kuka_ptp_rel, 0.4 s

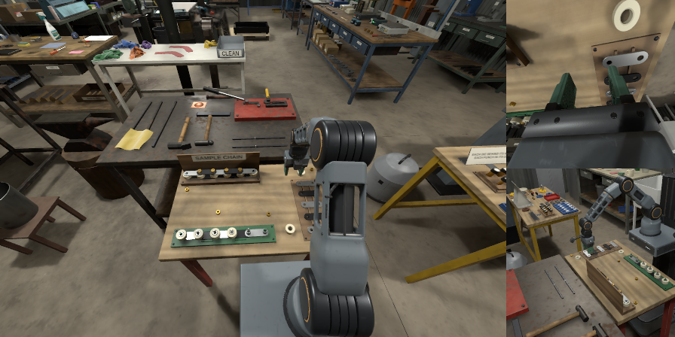R joints 5 39 93 0 48 -5, 555 -42 94, -1 0 -100, 1 -100 0, 54. Torso joints 518. Base. Camera 18 163 724, 66 -3 -75, -5 -100 0

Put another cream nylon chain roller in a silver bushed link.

PTP_REL {A1 5.18, A2 10.84, A3 -17.30, A4 -0.06, A5 6.46, A6 -5.15}
